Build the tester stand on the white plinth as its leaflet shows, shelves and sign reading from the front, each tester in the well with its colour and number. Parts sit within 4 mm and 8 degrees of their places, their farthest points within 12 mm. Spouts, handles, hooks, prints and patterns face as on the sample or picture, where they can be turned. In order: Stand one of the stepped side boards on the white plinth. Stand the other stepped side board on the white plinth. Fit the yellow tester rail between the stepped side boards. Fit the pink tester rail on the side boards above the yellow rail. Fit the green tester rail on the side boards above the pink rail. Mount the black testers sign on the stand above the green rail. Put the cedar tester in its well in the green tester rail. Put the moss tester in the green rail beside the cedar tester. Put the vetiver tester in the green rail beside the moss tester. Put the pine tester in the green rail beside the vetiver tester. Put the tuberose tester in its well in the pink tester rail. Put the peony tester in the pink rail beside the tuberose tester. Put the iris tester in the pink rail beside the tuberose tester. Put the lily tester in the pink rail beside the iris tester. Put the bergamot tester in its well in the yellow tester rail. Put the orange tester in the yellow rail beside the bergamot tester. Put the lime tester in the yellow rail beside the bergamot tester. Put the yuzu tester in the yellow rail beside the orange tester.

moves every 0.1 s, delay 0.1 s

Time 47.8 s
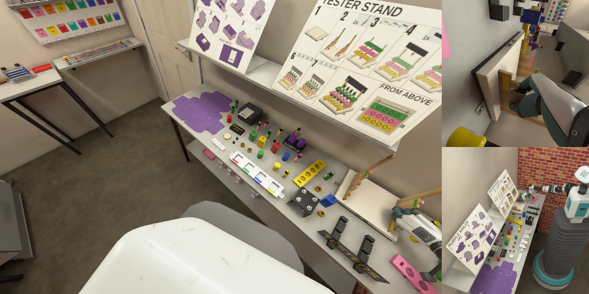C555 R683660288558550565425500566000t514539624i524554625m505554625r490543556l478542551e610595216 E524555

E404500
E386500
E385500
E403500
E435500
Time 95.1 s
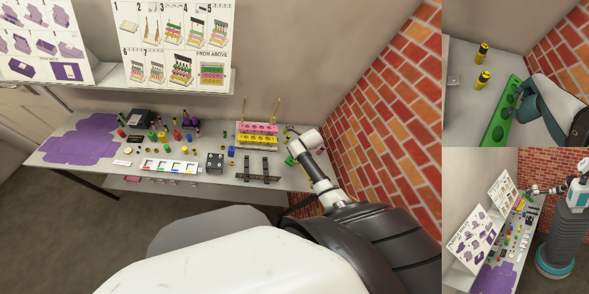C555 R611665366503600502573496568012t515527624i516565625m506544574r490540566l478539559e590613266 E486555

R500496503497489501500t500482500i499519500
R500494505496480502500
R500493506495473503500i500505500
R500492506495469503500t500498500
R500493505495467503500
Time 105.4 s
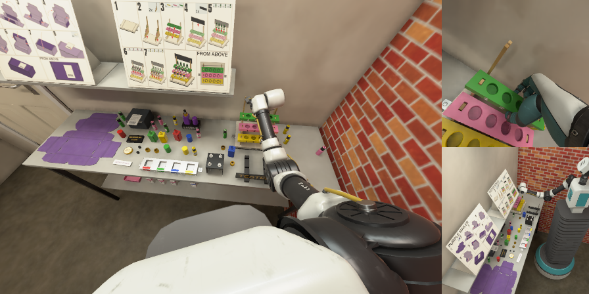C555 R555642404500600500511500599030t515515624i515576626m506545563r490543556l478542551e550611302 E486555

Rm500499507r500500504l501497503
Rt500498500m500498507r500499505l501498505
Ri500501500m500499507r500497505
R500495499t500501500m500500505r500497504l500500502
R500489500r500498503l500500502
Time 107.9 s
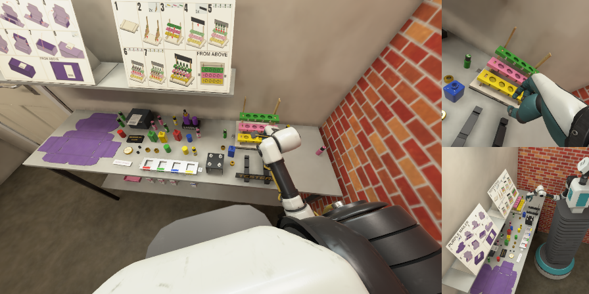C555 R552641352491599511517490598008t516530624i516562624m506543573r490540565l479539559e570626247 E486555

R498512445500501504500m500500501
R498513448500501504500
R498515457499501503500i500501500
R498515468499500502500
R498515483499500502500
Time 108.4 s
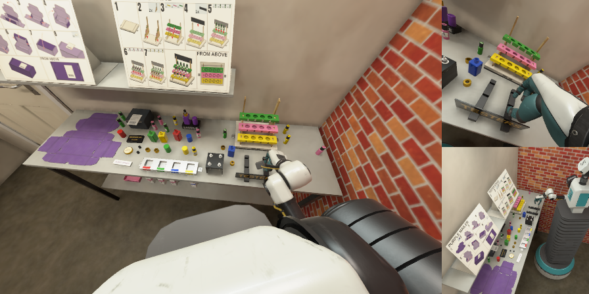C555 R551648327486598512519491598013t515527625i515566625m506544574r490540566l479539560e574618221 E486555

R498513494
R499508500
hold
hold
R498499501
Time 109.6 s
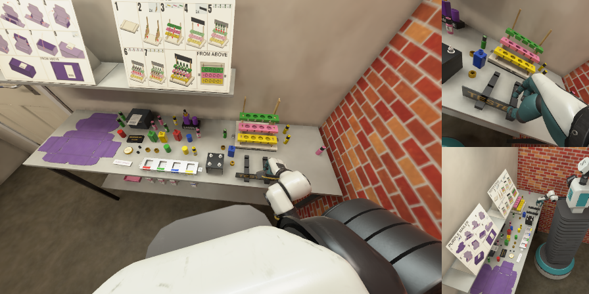C555 R551653324484598511519492598013t515527625i515566625m506544574r490540566l479539560e574617218 E486555

R498500502
R498499501
hold
hold
R498506501
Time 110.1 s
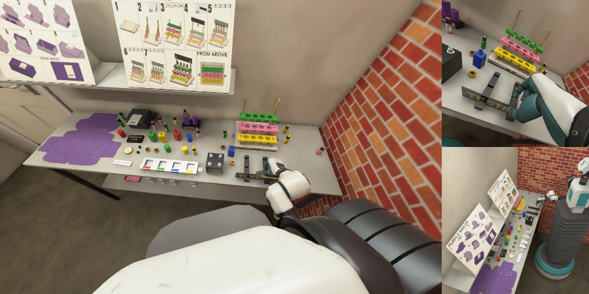C555 R551653325484598511519492598013t515527625i515566625m506544574r490540566l479539560e574617218 E486555

R498513501
R498518501
R498518501501500499500
R498516501
R499512501
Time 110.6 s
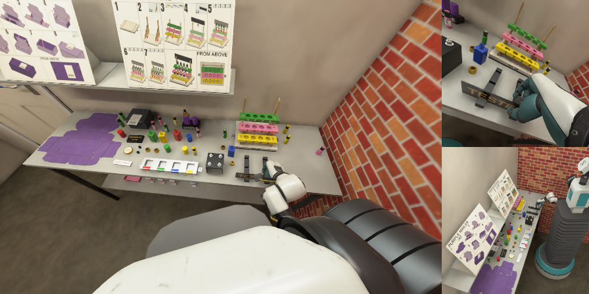C555 R551661325485598512519491598013t515527625i515566625m506544574r490540566l479539560e569619217 E486555

R499506501
hold
hold
Rt500507499i500496500
hold
Rt500506500i500496500
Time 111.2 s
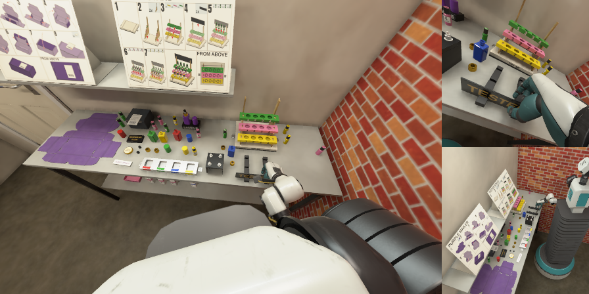C555 R551663325485598512519491598007t515532624i515563625m506543574r490540566l479539560e568619217 E486555

Rt500504500i500495500
Rt500503500
Rt500504500i500495500
Rt500504500i500495500
Rt500504500i500495500
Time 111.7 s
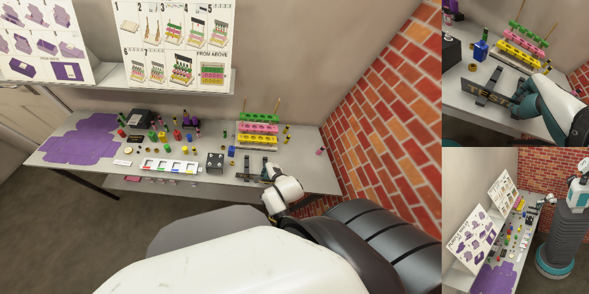C555 R551663325485598512519491598000t515537624i516557626m506543574r490540566l479539560e568619217 E486555

Rt500504500i501495500
Rt500504500i501495500
Rt500502499i500497499
Rt501506498i501493497m500500498r500500498l500500498
Rt501507497i501492497m500500497r500500497
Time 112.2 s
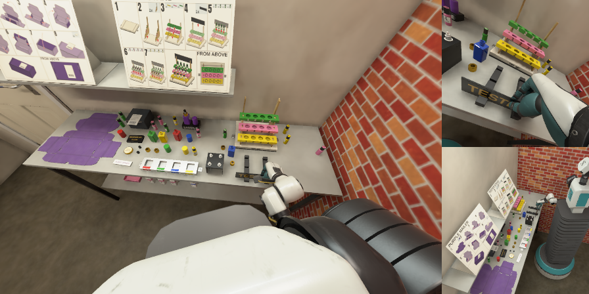C555 R551663325485598512519491598000t515539624i516554626m506543574r490540566l479539559e568619217 E486555

Rt501508497i501492497m500500497l501500497
Rm500500497r500500497
Rm500500497r500500497l501501497
Rm500500497
Rm500500497r500500497l500500498
R499494500m500500497l500500498
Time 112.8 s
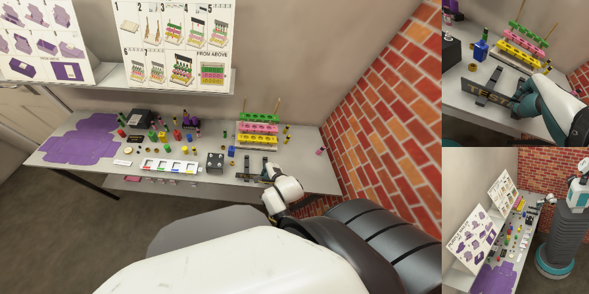C555 R551663325485598512519491598000t515540624i516553625m506544569r490540561l479540555e568619217 E486555

R499484500
R499473506m500501498r499501498l500501498
R499463516
R499460528500500499500
R499461539501501499500m500500499r500502499l500501499
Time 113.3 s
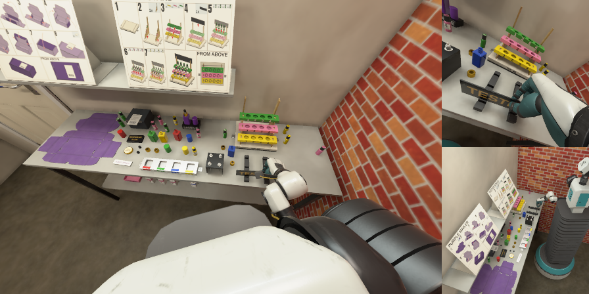C555 R551651329485598512519491598000t515540624i516553625m506545565r490541558l479541552e574620225 E486555

R500465546501501499500
R501468549501501499500
R502470550
R502471550501501499500
R502470549
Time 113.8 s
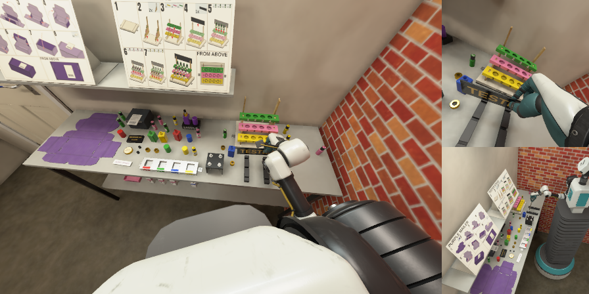C555 R552636351486598514520489597000t515540624i516553625m506545564r490543557l478542552e576623254 E486555

R503470549
R504470549500500499500
R505470549
R504470549
R505470548
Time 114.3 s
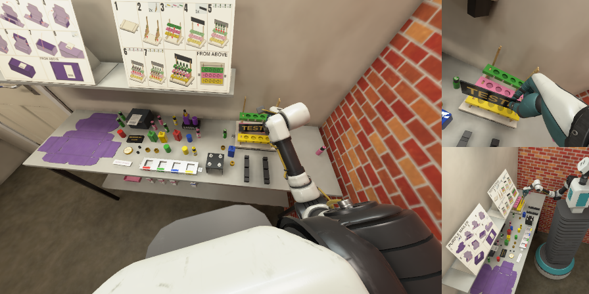C555 R554623373487598514521489597000t515540624i516553625m506545564r490543557l478542552e571620277 E486555

R505469548
R506469548501500501500
R507470547
R507472546500499501500
R506479541
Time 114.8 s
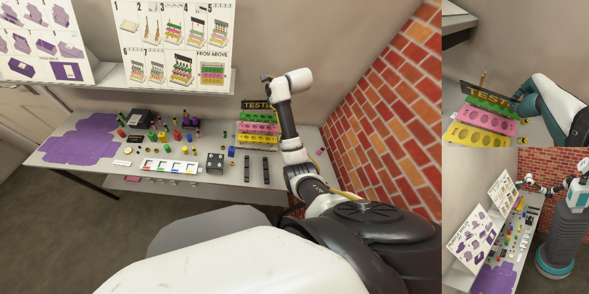C555 R558607400486598513520490597000t515540624i516553625m506545564r490543557l478542552e562605305 E486555

R505489534
R503499522501500500500
R502505510
R500507501
hold
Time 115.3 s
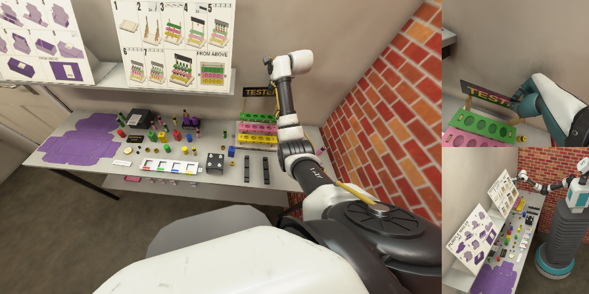C555 R561605413485598513519490598000t515540624i516553625m506545564r490543557l478542552e559599312 E486555

R499500498501500500500
hold
hold
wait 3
R500497497
R500497496
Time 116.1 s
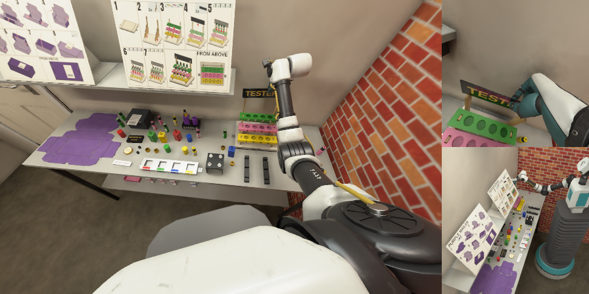C555 R560606413485598513519490598000t515540624i516553625m506545564r490543557l478542552e559599312 E486555

hold
hold
hold
R499498499500501502500t502508498i501493498
R499498498500502504500
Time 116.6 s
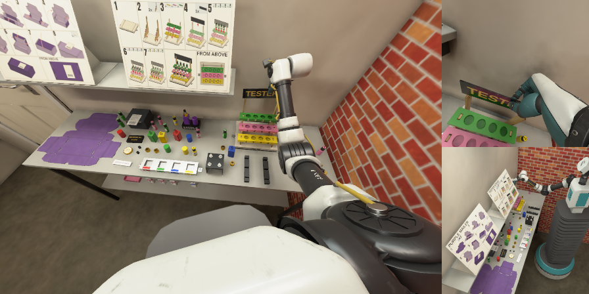C555 R561606412485598513520490598000t515540624i516553625m506545564r490543557l478542552e560600311 E486555

R500498498499502504500
R499498498499501503500
hold
hold
hold
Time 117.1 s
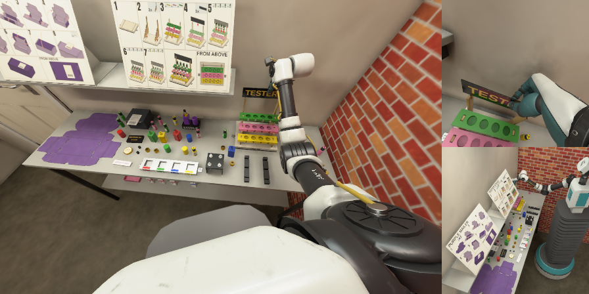C555 R560606412480597513522492597000t515540624i516554626m506544564r490543557l478542552e561599311 E486555

hold
hold
R499501500501499501500
R499504500502499502500
R499506500
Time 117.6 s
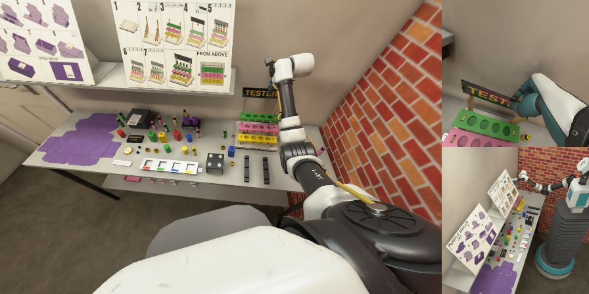C555 R560607412479597513522491597000t515540624i516554626m506544564r490543557l478542552e561600311 E486555

R499505499
hold
hold
hold
hold
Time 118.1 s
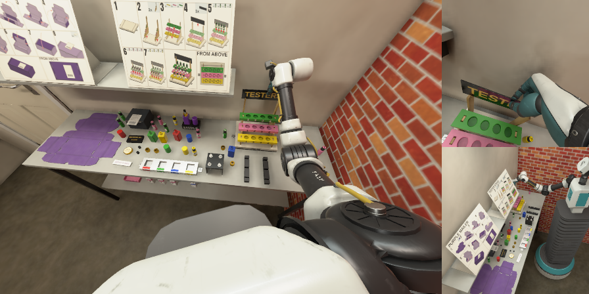C555 R560609413478597514521490597000t515540624i516554626m506544564r490543557l478542552e561601310 E486555

hold
R500503498
R500508498
R499512499
R499511499
R499509499
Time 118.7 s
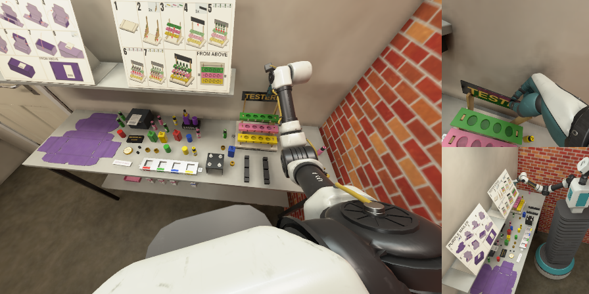C555 R560612413478597514521491597000t515540624i516554626m506544564r490543557l478542552e562602309 E486555

R499506499
R499503498
R499501498
hold
hold
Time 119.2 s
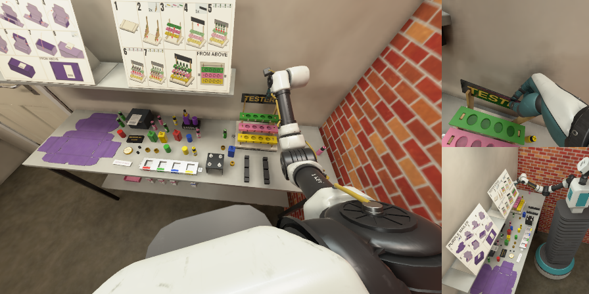C555 R560615413479597515521490597000t515540624i516553626m506544564r490543557l478542552e562603308 E486555

hold
Rt501504499i501496499
Rt500499500i500499500
Rt500498500i500502500
Rt500496500i499504500
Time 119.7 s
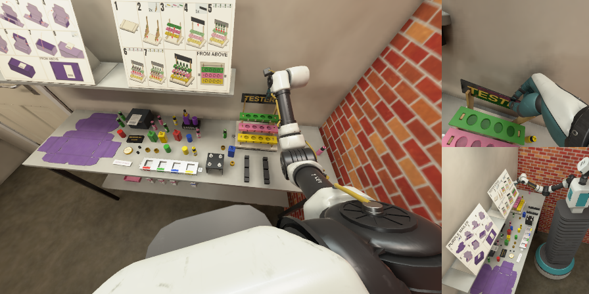C555 R560616413479597514521490597000t515539624i516554626m506544564r490543557l478542552e562603308 E486555

Rt500490500i498514500m500499502r500500502l500499501
Rt500484500i499516499m500498504r500498503l500498504
Rt500488500i499511499m500498505r500499503l500499503
Rt500494500m500500506r500497504l501498503
Rm500501505r500498504l501499504
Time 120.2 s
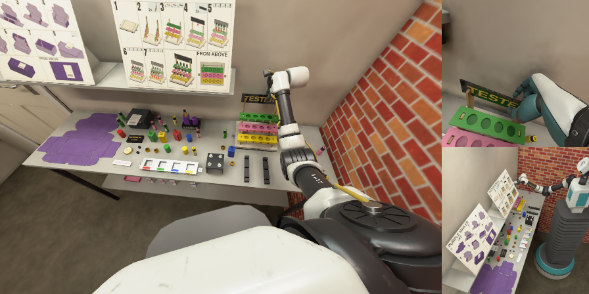C555 R560616413478597514521491597015t515525625i515569625m506543568r490541560l478540554e561603308 E486555

hold
R499492499m500500502r500500502
R499482499m500500502r500500502l500500502
R504475490500500496500
R511475475499501491500r500501502
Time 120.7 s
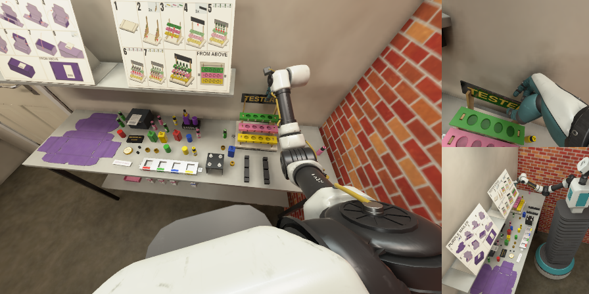C555 R560612412479597514521490597017t515524625i515570625m507543573r490539565l479539559e562602309 E486555

R518487461498501486500
R523503454496501484500
R524518452495501483500
R524525454494501483500
R523529454494501483500
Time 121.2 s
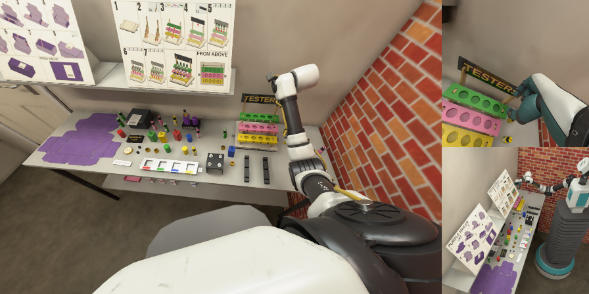C555 R571613393503599510521490597017t515524625i515570625m507543574r490540566l478539560e571610295 E486555

R522530455494501484500
R521530455494501485500
R522530455493500485500
R522530456493500485500
R521529457494500485500
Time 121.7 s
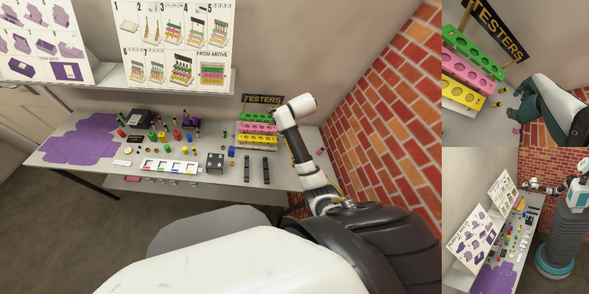C555 R582626373527596500520494598017t515524625i515570625m507543574r490540566l478539560e579616279 E486555

R518526460494501487500
R515521467495501489500
R512516475496500492500
R508511483497500494500
R504506490
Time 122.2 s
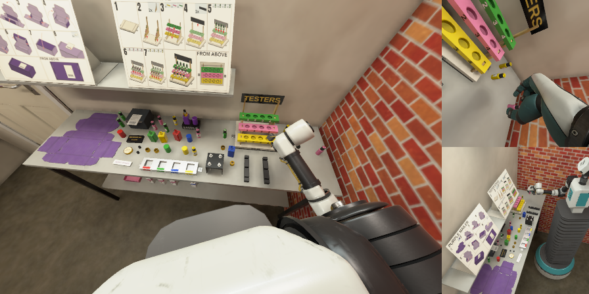C555 R593639354547588491520499598017t515524625i515570625m507543574r490540566l478539560e587617260 E486555

R501502496
hold
hold
hold
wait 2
R498500501
